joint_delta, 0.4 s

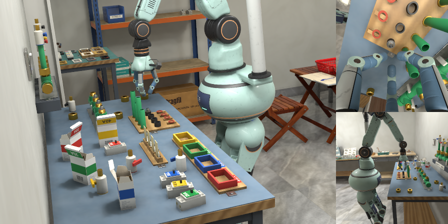R joints -8 18 131 -2 27 8, 358 49 109, 1 0 -100, 100 1 1, 22, tips 0 -19 146, 17 9 147, -17 9 146. Torso joints 319. Base. Camera 714 1767 574, -24 -92 -30, -96 27 -8

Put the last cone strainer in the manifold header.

R498535510502456501499i500500500m500501501
